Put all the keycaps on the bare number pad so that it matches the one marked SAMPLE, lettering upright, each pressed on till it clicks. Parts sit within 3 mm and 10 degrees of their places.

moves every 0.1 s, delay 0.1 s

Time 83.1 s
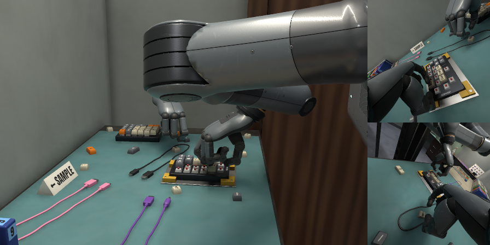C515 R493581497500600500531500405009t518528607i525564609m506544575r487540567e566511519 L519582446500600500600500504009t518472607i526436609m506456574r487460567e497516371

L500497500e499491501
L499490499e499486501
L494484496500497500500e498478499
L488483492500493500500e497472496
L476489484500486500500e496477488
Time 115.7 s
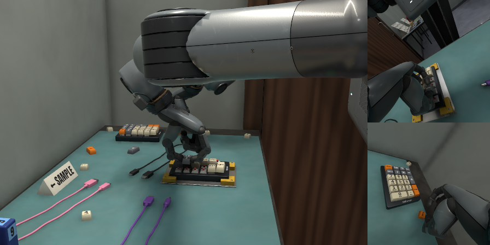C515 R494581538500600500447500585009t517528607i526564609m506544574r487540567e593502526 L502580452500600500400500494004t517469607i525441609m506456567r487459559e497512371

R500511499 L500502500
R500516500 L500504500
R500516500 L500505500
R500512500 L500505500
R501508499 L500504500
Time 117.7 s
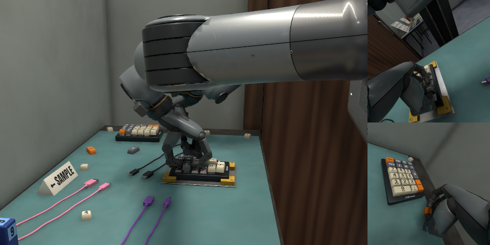C515 R494587538500600500447500585004t517531607i525559609m506544567r487541560e592505526 L502583452500600500400500494009t517472607i525437609m506456567r487459559e497513371

R500482500
R500487500
R500493499 Li500501500
hold
R500500500
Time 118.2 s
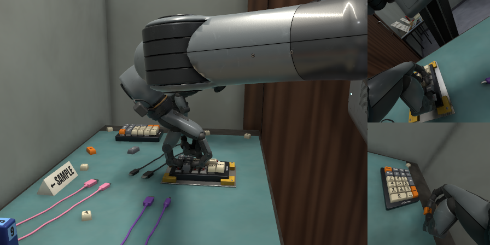C515 R494579538500600500447500585004t517531607i525559609m506544567r487541560e594501526 L502583452500600500400500494009t517472607i525437609m506456567r487459559e497514371

hold
L500497500
L500492500
R500496498500498500500 L498491500i500499500m500500503r500501502
R500488493500495500500 L494494501m500500505r500501505
R500486484500489500500 L491497502m500500506r500501505
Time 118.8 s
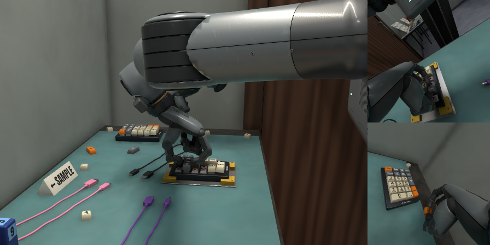C515 R494579538500600500446500584004t517531607i525559609m506544567r487541560e594501526 L502581452500600500400500494008t517472607i525437609m506456567r487459560e497513371

R501492474500481500500 L492500502i500499500m500500505r500500505
R501498466500474500500 L494503502r500500503
R501500459500469500500 L497505501
R502500456500467500500 L499505500m500500501
R502499455499466501500 L500503499
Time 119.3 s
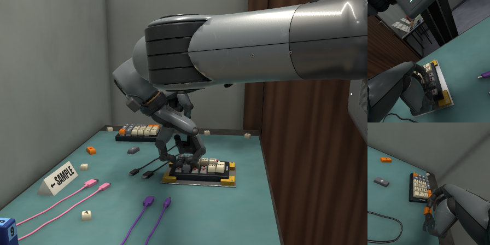C515 R494576523500600500419500558004t517531607i525559609m506544567r487541560e599498525 L498581453500600500400500494009t517472607i526436609m506456574r487460566e498513374

R501499455499466501500 L500499499
R501500454499467500500 L500493499i500500501
R501500454500467500500e493496500 L498487498500499500500e497490495
R501499455500466500500 L496484496500495500500
R500499455499466500500 L492487491500489500500
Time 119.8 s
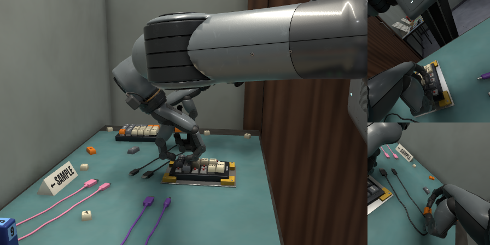C515 R494576499500600501400500500004t517531607i525559609m506544567r487541560e600496525 L498579453500600500400500493009t517472607i526436609m506456575r487460566e498512373

R501500455499467500500 L486494484501482500500
R501500455500466501500 L480499478501475500500
R501499455500466501500 L476500474500470500500e493492453
R501499455500466500500 L475500472500468500500e496488452
R501500455500466500500 L475500472500467500500
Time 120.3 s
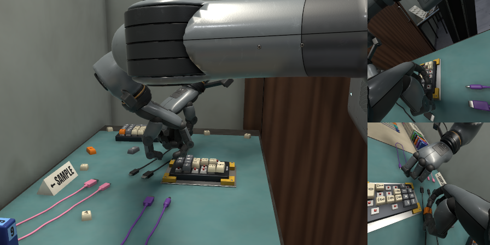C515 R494576475499600500420500441004t517531607i525559609m506544567r487541560e590497525 L489576444500600500410500457009t517472607i526436609m506456575r487460566e494508355

R500500458500468500500 L475500473501467500500
R501501462500472500500 L475500472501467500500
R501503471500478500500 L475499472501467500500e508485461
R501509481500485500500 L475500473500467500500e510482466
R500511490500492500500 L475499473500468500500e511482470
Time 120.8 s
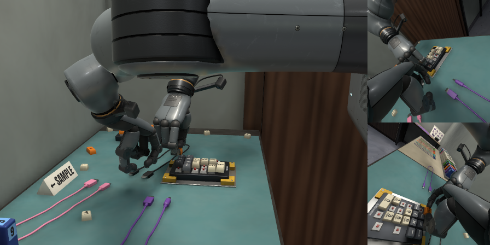C515 R494576454500600500462500407004t517531607i525559609m506544567r487541560e573502522 L475576429500600500451500413009t517472607i526436609m506456575r487460566e495502332

R500509496 L476500473500468500500
R500505499 L475499473500467500500
L475500473500467500500
L476502474500469501500e510482486
L479506477500472501500e508486490
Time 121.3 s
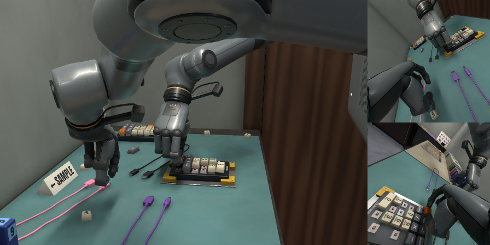C515 R494580451500600500469500405004t517531607i525559609m506544567r487541560e570505521 L461576415500600500510500401009t517472607i526436609m506456575r487460566e501493318

L484510483501478500500e504497494
L490513489501485500500e501506496
L494513493500492500500e500507497
L497509497e499505500
L500505499e499503501
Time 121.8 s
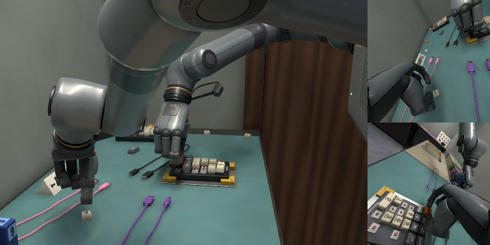C515 R494580451500600500469500405004t517531607i525559609m506544567r487541560e570505521 L453581407500600500544500410009t517472607i526436609m506456575r487460566e503492315

hold
L500500500
hold
hold
R500501500 L500507500500501500500
R501503500500499500500 L500514500500502500500
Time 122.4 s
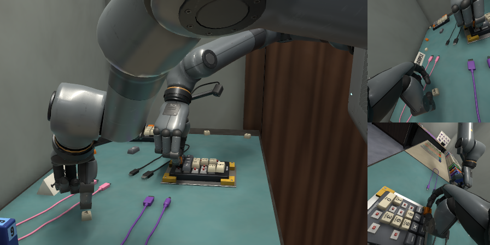C515 R494580451500600500469500405004t517531607i525559609m506544567r487541560e570505521 L453582407500600500544500410009t517472607i526436609m506456575r487460566e503492315

R500503500 L500516500500502500500
R500503500 L501515500
R500502500 L500511500
L500506500
R500501500
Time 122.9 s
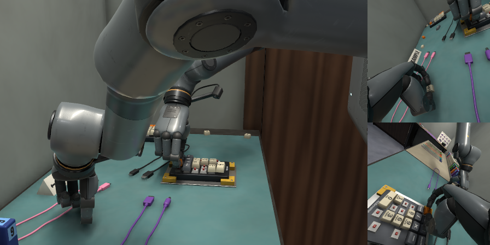C515 R494581451500600500470500405004t517531607i525559609m506544567r487541560e570506521 L453589407500600500542500409009t517472607i526436609m506456575r487460566e501496317

hold
hold
Ri500497499r500500499 Lt500497500i500503500
Rt500501500i500499500 Lt500495500i499505500
Rt500499500i500501500r500500501 Li499505500
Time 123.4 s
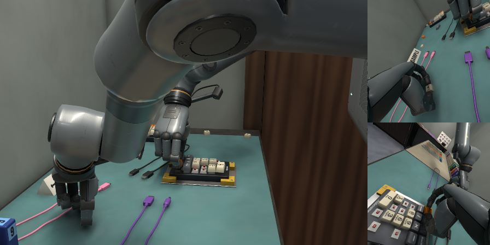C515 R494582451500600500470500405004t517531607i525559609m506544567r487541559e570506521 L453590407500600500542500409007t517471607i525437609m506456575r487460566e501497317

Rt500498500i500502500r500500501 Li499505500
Rt500497500i500502500 Lt501502500i500501499
Rt500497500i500502500 Lt501499499i500503498m500500497r500500498
Rt500499500i500503500m500500503r500499502 Lr500500497
Rm500500505r500499504 Lt500496498i499504498m500500497
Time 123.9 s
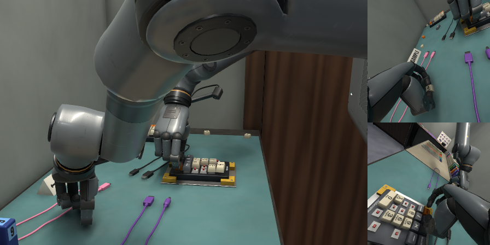C515 R494582451500600500470500405008t517528607i525562609m506544567r487541560e570506521 L453590407500600500542500409004t517470607i525441609m506456573r487460565e501497317

Rm500500506r500499505 Lm500500497r500500497
Lm500500497r500500497
Rm500500503r500500503 Lm500500497
Rm500500502 L500496500m500500497r500499497
L500492500
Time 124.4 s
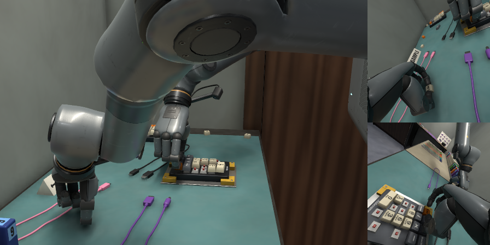C515 R494582451500600500470500405009t517528607i525564609m506544573r487540566e570506521 L453590407500600500542500409004t517469607i525441609m506456569r487460561e501497317

L500486500
L501482500
L500480500
L500483500m500499499e503488499
L500490500
